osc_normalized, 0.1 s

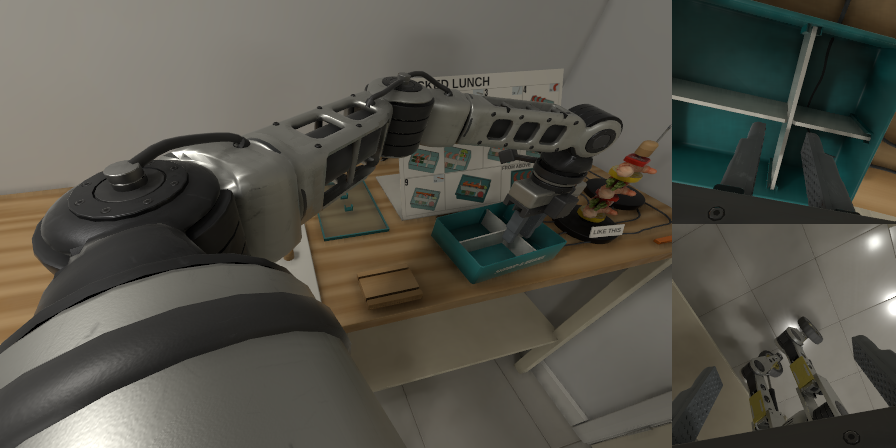R 329 -279 268, 0 0 -100, -50 -87 0, 110. L 586 212 48, 0 0 -100, 98 -21 0, 32. Base. Head 59 43. Camera 83 72 421, 38 63 -68, 86 -51 0

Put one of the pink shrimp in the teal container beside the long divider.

[0.000, 0.000, 0.000, 0.000, 0.000, 0.000, -1.00, -0.045, 0.052, 0.075, 0.000, 0.000, -0.035, 0.42, 0.000, 0.000, 0.000, 0.000, 0.000]
